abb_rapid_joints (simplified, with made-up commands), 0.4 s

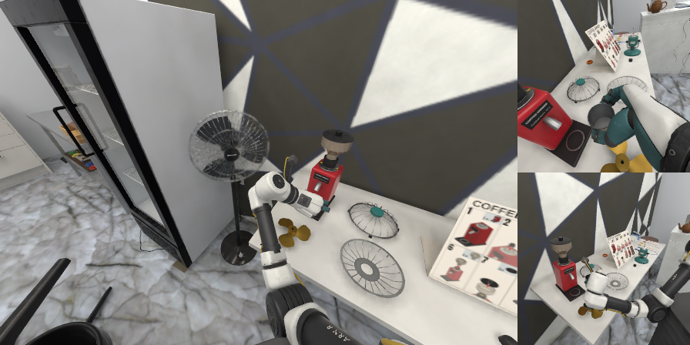R joints 32 -9 88 -69 -110 128, 486 -331 178, 46 -53 -71, -75 -66 0, 48, tips 14 12 124, 24 75 125, 7 76 125, -10 43 56, -22 42 51. Torso joints 326. Base. Camera 101 -16 641, 78 -20 -60, -24 -97 2
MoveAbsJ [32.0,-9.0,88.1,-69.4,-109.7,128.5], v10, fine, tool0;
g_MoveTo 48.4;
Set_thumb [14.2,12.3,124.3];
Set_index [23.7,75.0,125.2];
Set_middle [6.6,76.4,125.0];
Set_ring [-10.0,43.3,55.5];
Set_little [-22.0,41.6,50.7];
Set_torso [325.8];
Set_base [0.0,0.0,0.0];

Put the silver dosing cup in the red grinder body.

MoveAbsJ [32.0,-9.2,88.4,-69.7,-109.7,128.3], v30, fine, tool0;
g_MoveTo 33.7;
Set_thumb [14.5,24.7,123.2];
Set_index [22.8,70.5,125.2];
Set_middle [6.7,69.6,123.2];
Set_ring [-10.1,43.5,55.4];
Set_little [-21.3,41.7,51.5];
Set_base [-0.1,-1.1,0.0];
